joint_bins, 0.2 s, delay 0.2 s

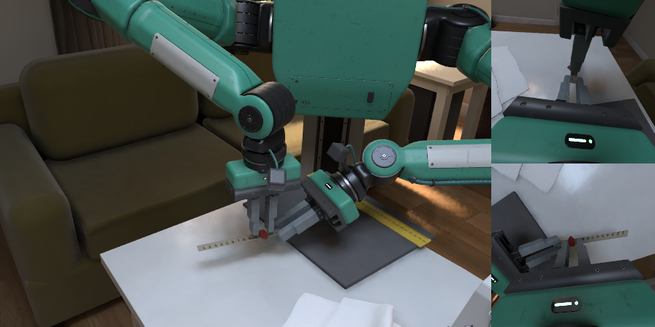R joints 114 28 -122 104 -74 66 37, 562 -118 80, 0 -1 -100, 50 -87 1, 16. L joints 74 31 -95 117 -155 34 -126, 541 -84 59, 44 -76 -47, -87 -50 -1, 13. Torso joints 500. Camera 1181 -32 543, -86 -16 -48, -18 98 0

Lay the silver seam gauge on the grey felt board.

133 136 130 121 133 137 114 93 119 142 135 141 130 130 118 23 128
